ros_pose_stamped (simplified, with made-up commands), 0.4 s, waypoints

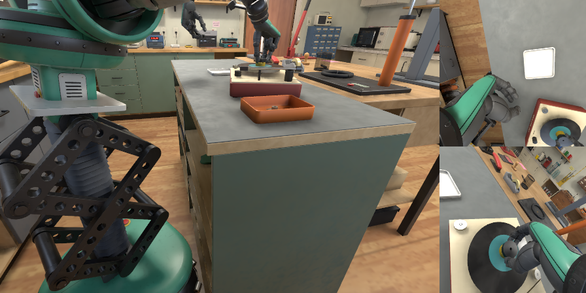R 599 -181 966, -1 2 -100, 100 -6 -1, 31, tips 13 23 124, 25 70 125, 7 69 125, -10 41 57, -22 41 52. L 587 131 1050, 0 -82 -57, 0 -57 82, 14, tips 15 -32 125, 24 -61 125, 6 -61 125, -10 -40 66, -21 -39 60. Base. Camera -157 -676 1057, 65 60 -47, 69 -73 1
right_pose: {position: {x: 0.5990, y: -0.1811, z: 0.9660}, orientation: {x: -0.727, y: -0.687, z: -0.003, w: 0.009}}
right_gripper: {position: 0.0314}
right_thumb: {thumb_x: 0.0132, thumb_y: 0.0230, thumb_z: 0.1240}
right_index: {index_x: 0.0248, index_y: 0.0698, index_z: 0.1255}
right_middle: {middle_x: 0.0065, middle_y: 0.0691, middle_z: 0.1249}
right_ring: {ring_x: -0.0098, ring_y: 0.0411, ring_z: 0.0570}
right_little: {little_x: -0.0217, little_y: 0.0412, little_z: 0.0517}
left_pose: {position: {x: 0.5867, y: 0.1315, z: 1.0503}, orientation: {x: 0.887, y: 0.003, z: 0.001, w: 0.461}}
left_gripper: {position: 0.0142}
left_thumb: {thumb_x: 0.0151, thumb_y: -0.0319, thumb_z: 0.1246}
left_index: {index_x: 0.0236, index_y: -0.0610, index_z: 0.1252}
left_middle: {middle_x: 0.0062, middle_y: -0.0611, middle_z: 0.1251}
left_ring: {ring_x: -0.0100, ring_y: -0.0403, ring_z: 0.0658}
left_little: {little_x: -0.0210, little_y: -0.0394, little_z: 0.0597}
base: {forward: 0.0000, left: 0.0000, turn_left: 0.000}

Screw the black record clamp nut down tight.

right_pose: {position: {x: 0.5988, y: -0.1791, z: 0.9656}, orientation: {x: -0.867, y: -0.499, z: 0.001, w: 0.006}}
right_gripper: {position: 0.0170}
right_thumb: {thumb_x: 0.0200, thumb_y: 0.0511, thumb_z: 0.1150}
right_index: {index_x: 0.0218, index_y: 0.0546, index_z: 0.1212}
right_middle: {middle_x: 0.0061, middle_y: 0.0563, middle_z: 0.1205}
right_ring: {ring_x: -0.0108, ring_y: 0.0425, ring_z: 0.0558}
right_little: {little_x: -0.0212, little_y: 0.0410, little_z: 0.0519}
left_pose: {position: {x: 0.5865, y: 0.1319, z: 1.0496}, orientation: {x: 0.887, y: 0.006, z: 0.002, w: 0.461}}
left_thumb: {thumb_x: 0.0143, thumb_y: -0.0313, thumb_z: 0.1249}
left_middle: {middle_x: 0.0062, middle_y: -0.0609, middle_z: 0.1251}
left_ring: {ring_x: -0.0100, ring_y: -0.0403, ring_z: 0.0640}
left_little: {little_x: -0.0207, little_y: -0.0394, little_z: 0.0598}
base: {forward: -0.0002, left: -0.0003, turn_left: 0.000}
